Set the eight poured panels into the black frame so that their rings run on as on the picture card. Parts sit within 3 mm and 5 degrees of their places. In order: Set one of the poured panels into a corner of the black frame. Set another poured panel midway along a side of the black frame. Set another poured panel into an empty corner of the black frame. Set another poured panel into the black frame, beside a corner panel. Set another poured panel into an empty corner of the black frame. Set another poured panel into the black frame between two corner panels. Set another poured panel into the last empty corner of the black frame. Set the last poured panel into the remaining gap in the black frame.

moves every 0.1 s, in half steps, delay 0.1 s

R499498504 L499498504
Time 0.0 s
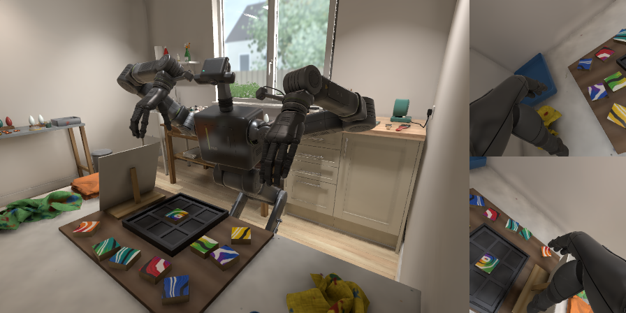C518 R433538447500600500445500417096t515488623i521606624m504606625r487607622l472604602e390497524 L522550384500600500555500584096t515512623i521394624m504394625r487393622l472396602e598528445

L501498509
L507502519
L515506538
L524512562
L530516579
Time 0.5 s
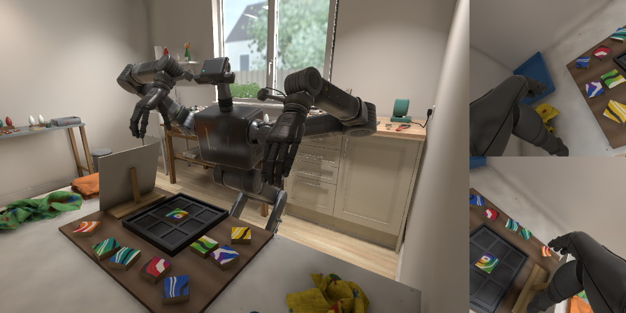C518 R433538448500600500445500417096t515488623i521606624m504606625r487607622l472604602e390497524 L524551389500600500555500584096t515512623i521394624m504394625r487393622l472396602e599532445

L531518581
R499498502 L526516569
L518510548
L509504526501500498500
hold
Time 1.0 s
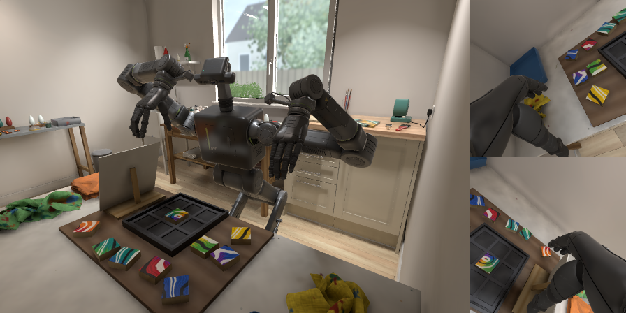C518 R434538447500600500445500417096t515488623i521606624m504606625r487607622l472604602e390497524 L531555404499600500555501584096t515512623i521394624m504394625r487393622l472396602e601556443

hold
hold
hold
hold
L499496504
L498494506
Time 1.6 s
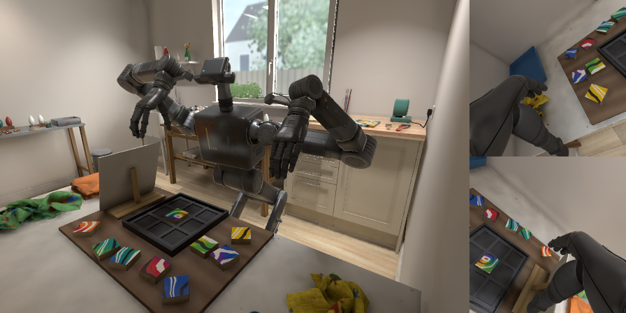C518 R433538447500600500445500417096t515488623i521606624m504606625r487607622l472604602e390497524 L531555405500600500555500584096t515512623i521394624m504394625r487393622l472396602e601557443

L498494506
hold
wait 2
R501490504 L499490504
R501478504e496496492 L501478504e503482505
R502464507497500501500e495490490 L500464506e506466508
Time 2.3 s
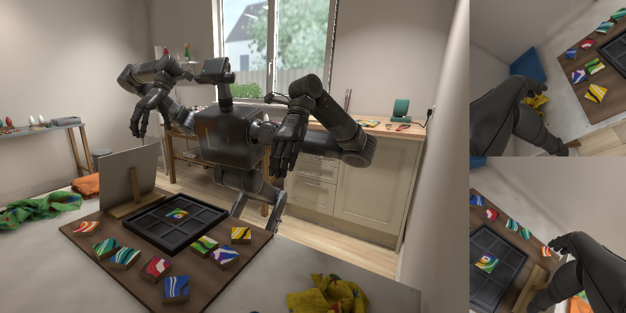C518 R434538448500600500445500417096t515488623i521606624m504606625r487607622l472604602e390497524 L531555405500600500555500584096t515512623i521394624m504394625r487393622l472396602e601556443

R500454506e496478492 L500454506497500501500e508452513
R500450506e501470496 L501448504e512438516
R499438502e505464497 L499438502e515422519
R499446502e507464498 L499444502e513424519
R499454502e506466500 L499452502e512436516
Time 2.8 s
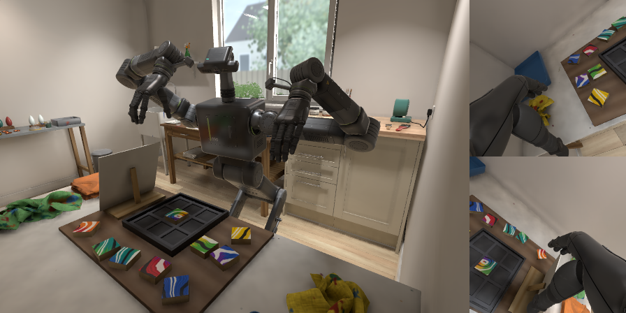C518 R434525448499600499445499417096t515488623i521606624m504606625r487607622l472604602e390491523 L531543406499600499555501584096t515512623i521394624m504394625r487393622l472396602e604542447

R497460501e504466501 L497460501e508446513
R498454499e506462502 L497452501e510434516
R497456501e506462502 L497454501e510434516
R499458502e504464501 L497456501e510438516
R497458501e504464501 L497458501e508440513
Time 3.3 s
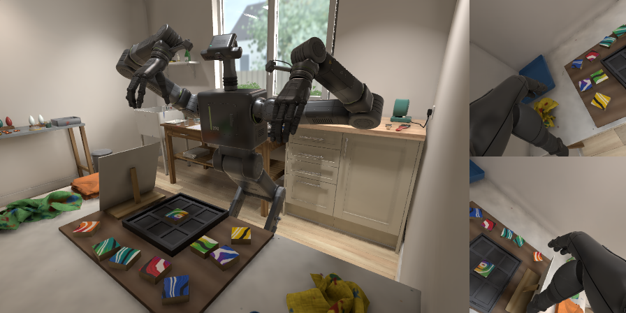C518 R434514448499600499445499417096t515488623i521606624m504606625r487607622l472604602e391482523 L531531406500600499555501584096t515512623i521394624m504394625r487393622l472396602e607524452

R497456501e504462499 L497456501e508434515
R497456501e504462499 L497454501e508434515
R497458501e504462499 L497454501500500500500e507436513
R498458499e504462499 L497458501e505440510
R498458499e503464499 L496458499e503440509
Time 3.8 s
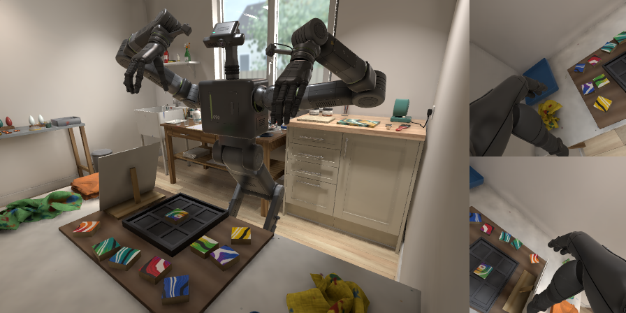C518 R434503448499600499445499417096t515488623i521606624m504606625r487607622l472604602e392473524 L531520406500600499555501584096t515512623i521394624m504394625r487393622l472396602e609507456

R498458499501500498500e503464497 L496456499e503440509
R496458501e501466496 L497456501500500500500e503440509
R496458501e501464496 L497456501e504444508
R497464501e499466496 L497460501e503452505
R497474501e498474493 L498472499e502466501
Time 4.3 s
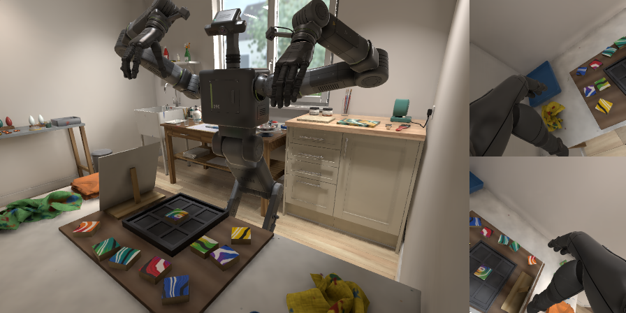C518 R434494448500600500445500417096t515488623i521606624m504606625r487607622l472604602e392464523 L531511406500600500555501583096t515512623i521394624m504394625r487393622l472396602e610491458

R497486501e498490493 L498486499e502482501
L497494501e501492503
hold
R499496504500500500500
hold
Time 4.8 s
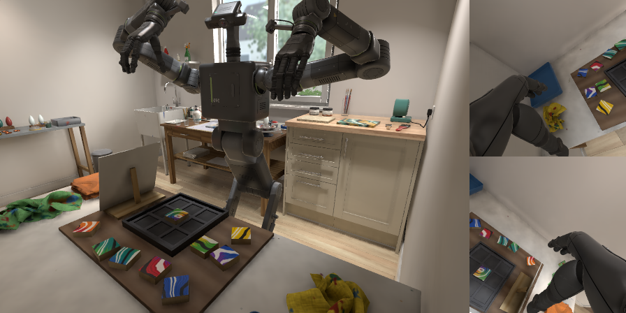C518 R433490447500600500445500417096t515488623i521606624m504606625r487607622l472604602e392461523 L531507405500600500555500583096t515512623i521394624m504394625r487393622l472396602e610486459

hold
hold
B501501505
B502502514
B503503524
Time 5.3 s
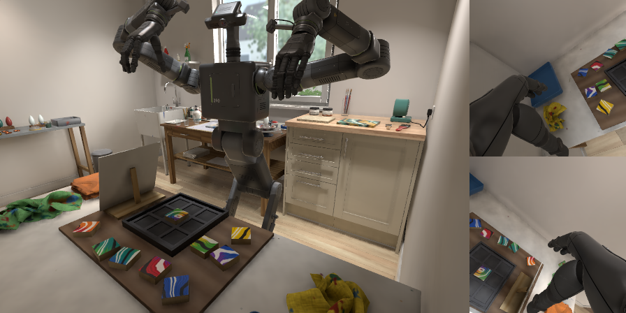C518 R434490447500600500446500416096t515488623i521606624m504606625r487607622l472604602e392461522 L532507406500600499554501584096t515512623i521394624m504394625r487393622l472396602e610486459

B504504534
B505506542
B506507550
B507508558
B508509565
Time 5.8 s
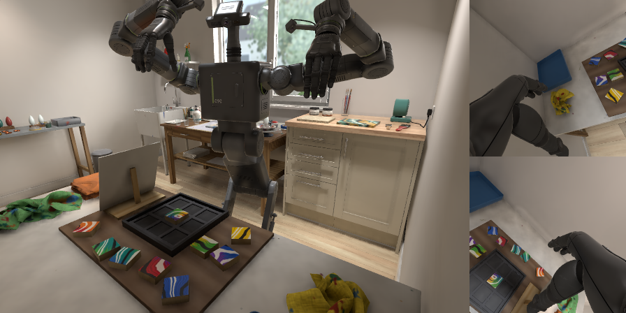C518 R449490435500600500458500409096t515488623i521606624m504606625r487607622l472604602e396461505 L551507408500600499542501591096t515512623i521394624m504394625r487393622l472396602e620486471

B508510570
B509511575
B509512580
B510512582
B510512586
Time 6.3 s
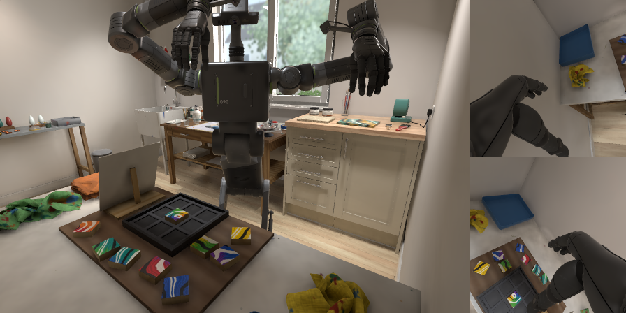C518 R476490420500600500481500402096t515488623i521606624m504606625r487607622l472604602e409461474 L582507418500600499519501598096t515512623i521394624m504394625r487393622l472396602e635486498

B510512586
B510512585
B510512583
B510511582
B509511578
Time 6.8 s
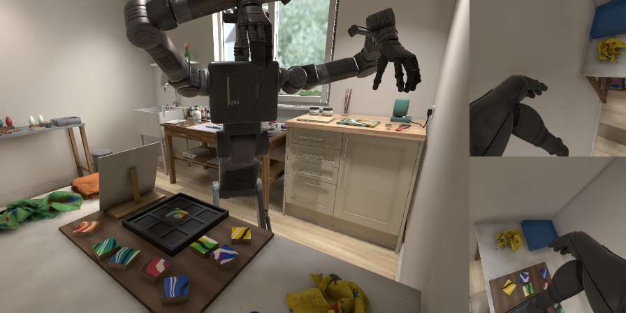C518 R519490412500600500515500401096t515488623i521606624m504606625r487607622l472604602e435461442 L620507445500600499485501599096t515512623i521394624m504394625r487393622l472396602e643486534

R497498501 B508510573
B508510566
B508509561
B507508554
B505506546
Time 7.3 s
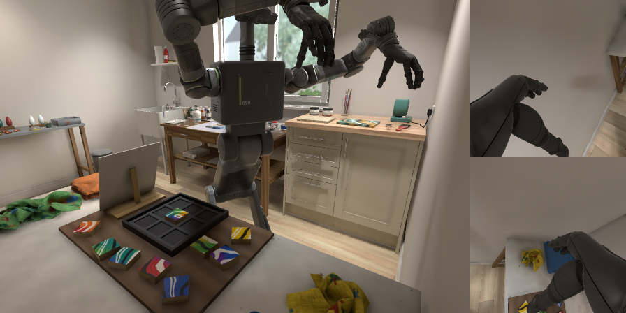C518 R551490415500600500538500408096t515488623i521606624m504606625r487607622l472604602e463461423 L641507472500600499462501592096t515512623i521394624m504394625r487393622l472396602e641486565

B504505537
B503503527
B502502518
hold
hold
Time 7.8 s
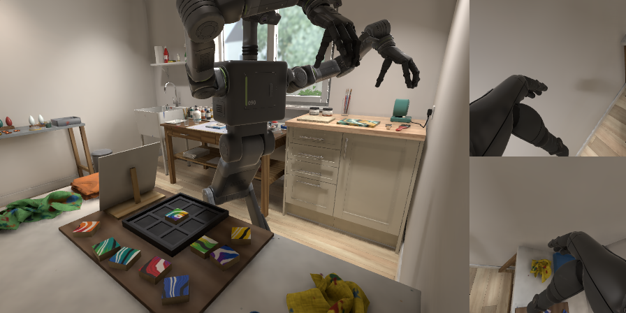C518 R565490418500600500548500412096t515488623i521606624m504606625r487607622l472604602e478461417 L647507485500600499452501588096t515512623i521394624m504394625r487393622l472396602e637486579

hold
hold
hold
hold
hold
Ri501500500m501500500r500484501l500495502
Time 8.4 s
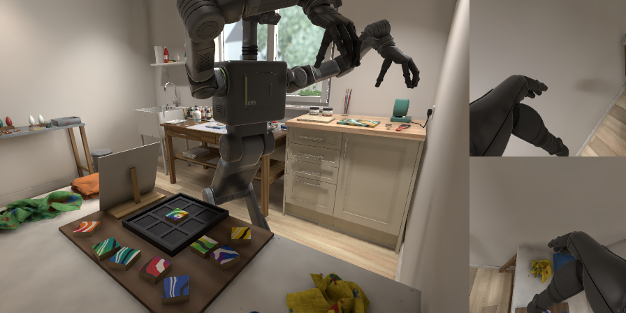C518 R565490418500600500548500412096t515488623i521606624m504606625r487607622l472604602e479461417 L647507485500600499452501588096t515512623i521394624m504394625r487393622l472396602e637486580

Ri502500500r500456492l502471507
Rm502500500r502438465l506442491
Ri502500500r503452448l507441463
Rr502478457l505467455
Rl501493466
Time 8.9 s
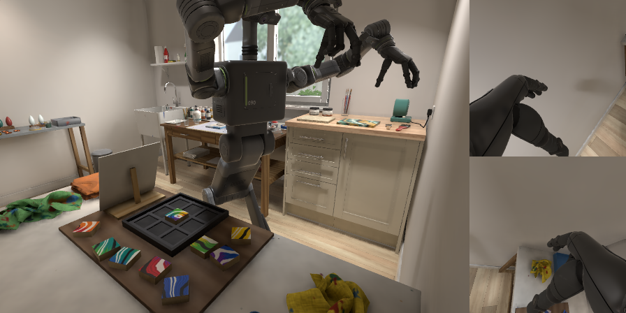C518 R565490418500600500548500412096t515488623i523605624m506606625r490540580l479539583e479461417 L647507485500600499452501588096t515512623i521394624m504394625r487393622l472396602e637486580

Rr500500495l500500489
Rt500501500i500496501m500498500r500501496l500500495
R492508498500504500500t500507501i500490501m500493500
R484518497500512500500t500511501i500486501m500488500
R471542493500524500500t500514501i500488500m500488500
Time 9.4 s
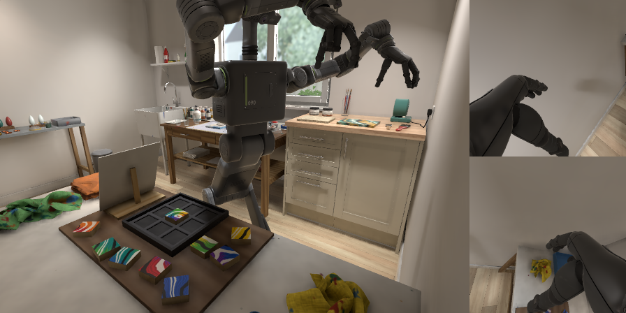C518 R564491418500600500546500411093t515492624i524598626m506602625r490540567l478539560e479461417 L647507485500600499452501588096t515512623i521394624m504394625r487393622l472396602e637486580

R459564491500536500500t500511500i500496500m500489500
R447584488500548500500t500505500i500497500m500495500e483508495
R440596485500556500500t500503500i500499500m500499500e484500499
R436602484500560500500t500501500i500498500m500498500e488490505
R436604484500560500500e496498501
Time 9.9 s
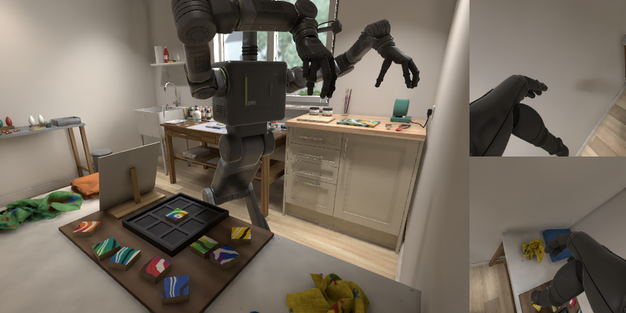C518 R553510415500600500511500401070t515505624i524589626m506590625r490540566l478539560e475463415 L647507485500600500452501588096t515512623i521394624m504394625r487393622l472396602e637486580

R436604484500560500500e504498501
R436606484502560501500e508512494
R436604484500560500500e511528487
R436606484500560500500e509546478
R436606484500562500500
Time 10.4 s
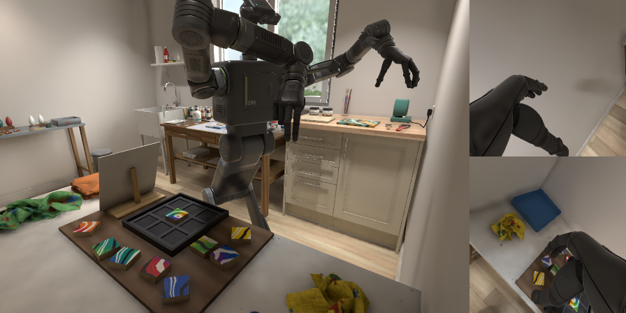C518 R537537411500600500460500408068t515505624i524588626m506588625r490540566l478539560e474465414 L647507485500600499452501588096t515512623i521394624m504394625r487393622l472396602e637486580

R436604484500562500500
R436604484500560500500
R436602484500560500500
R433606485500560500500
R435606486500560500500
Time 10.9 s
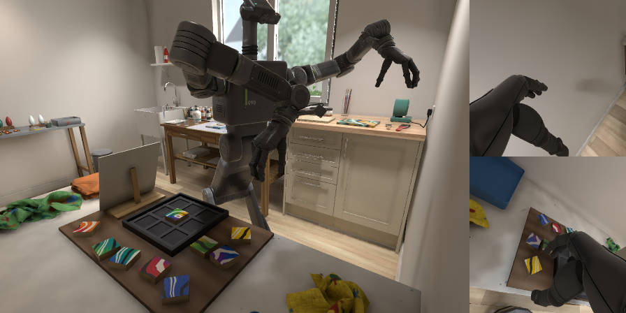C518 R521564407500600500419500442068t515505624i524588626m506588625r490540566l478539560e474481408 L647507485500600499452501588096t515512623i521394624m504394625r487393622l472396602e637486580

R436604484500560500500
R436604484500560500500
R442596486500556500500
R447584489500548500500
R461562492500536500500
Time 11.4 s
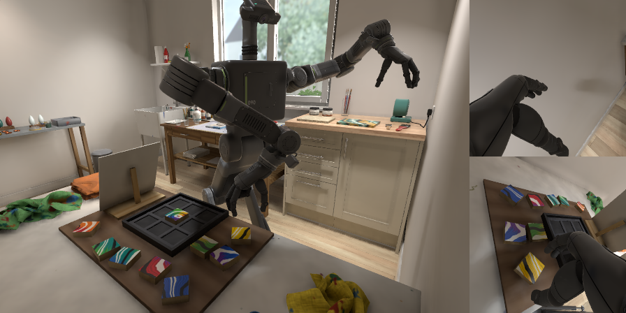C518 R506590403500600500401500489068t515505624i524588626m506588625r490540566l478539560e468499405 L647507485500600499452501588096t515512623i521394624m504394625r487393622l472396602e637486580

R473540493500524500500
R486518498501512498500
R494506500
hold
hold
